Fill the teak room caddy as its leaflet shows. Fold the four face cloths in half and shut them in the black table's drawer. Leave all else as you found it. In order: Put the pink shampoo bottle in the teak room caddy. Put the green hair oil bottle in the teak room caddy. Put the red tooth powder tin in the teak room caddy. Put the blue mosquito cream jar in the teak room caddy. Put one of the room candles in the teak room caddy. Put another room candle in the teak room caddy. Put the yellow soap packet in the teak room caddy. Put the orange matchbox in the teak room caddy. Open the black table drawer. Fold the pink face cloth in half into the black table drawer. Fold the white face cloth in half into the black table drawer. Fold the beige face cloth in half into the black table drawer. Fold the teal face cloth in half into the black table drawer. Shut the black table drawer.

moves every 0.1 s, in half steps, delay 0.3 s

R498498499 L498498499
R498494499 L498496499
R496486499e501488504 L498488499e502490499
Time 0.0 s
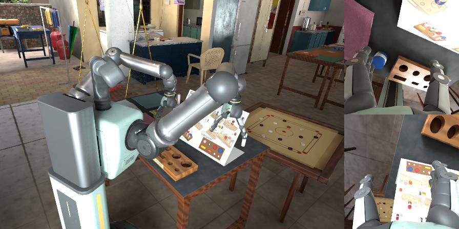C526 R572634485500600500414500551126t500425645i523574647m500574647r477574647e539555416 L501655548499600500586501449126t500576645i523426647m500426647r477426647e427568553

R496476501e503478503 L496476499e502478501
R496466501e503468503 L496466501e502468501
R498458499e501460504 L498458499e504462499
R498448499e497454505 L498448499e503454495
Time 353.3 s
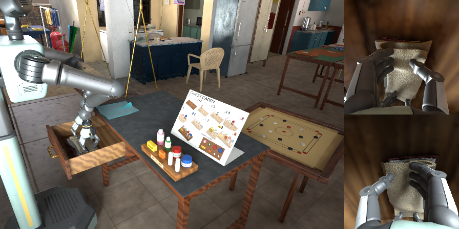C526 R377713555500600499421500439033t500474645i523525646m500525647r477525646e431601523 L350712587476595481575531558033t500526645i523475647m500475647r477475647e333600650

R498508499 L499506496
R499496498 L499496498
hold
L498496501
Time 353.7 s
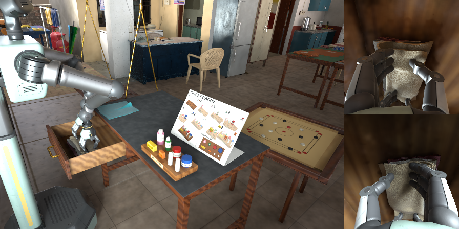C526 R377715555500600499421500439033t500474645i523524646m500525647r477525646e431602523 L351714587476595481575531558033t500526645i523475647m500475647r477475647e333601649

R498500501i500501501 Lt500501501
hold
Rr500501501
Ri500501500
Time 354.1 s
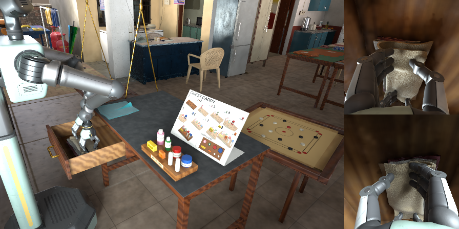C526 R377714555500600499421500439033t500474645i523524646m500525647r477525646e431602523 L351713587476595481575531558033t500526645i523475647m500475647r477475647e333600649

hold
R498500499t500499499
hold
L499502498t500501500
hold
Rr500501500
Rt500500501 Lt500500499
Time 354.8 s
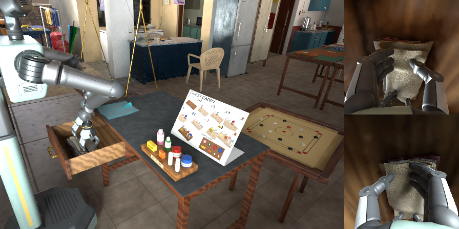C526 R377714555500600499421500439034t500473644i523525647m500525647r477525647e431602523 L351713587476595481575531558034t500527645i523475647m500475647r477475647e333601649

hold
Ri500501499m500501499
hold
Rr500501500 L498500501
R499502498m500500501 L497500503t500501500
Ri500500501m500500501 L495500505
L495500505
Rr500501500 L494500508t500501501
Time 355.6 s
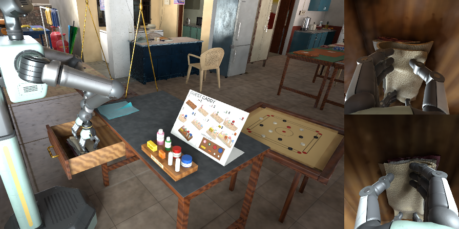C526 R377714555500600500421500439034t500473645i523525646m500525646r477525647e431602523 L351714587476595481576531558033t500526644i523475647m500475647r477475647e333601649

L494500510
L494498510t500500501
L494498510
Rt500499499 L494500510
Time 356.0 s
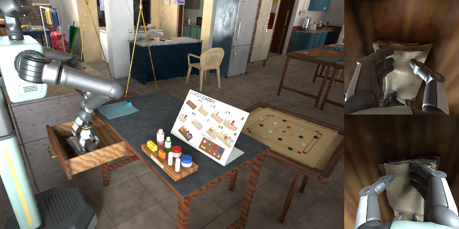C526 R377715555500600499421500439033t500474645i523525647m500525647r477525647e431602523 L350714589476595481576531558034t500527645i523475647m500475647r477475647e332600650

L494500508
Rr500501500 L496498507
hold
L498500501
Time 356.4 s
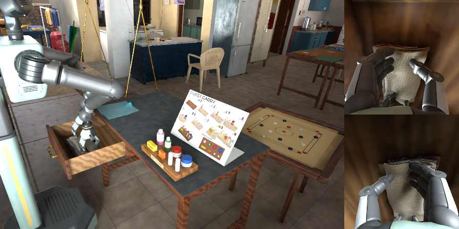C526 R377715555500600499421500439034t500473645i523525647m500525647r477525646e431602523 L349714591476595481576531558034t500527645i523475647m500475647r477475647e330600651

hold
Rt500499501
Rt500502500i500498500m500498500r500499500
R498498499t500504499i500497499m500497499r500498499 L498496499t500501500i500499500m500499500r500499500
R498484501t500502500i500499500m500499500r500499500 L498482499t500505500i500496500m500495500r500496500
R500464500t500497500i500504500m500504500r500503500 L500464500t500507499i500495500m500494500r500495500
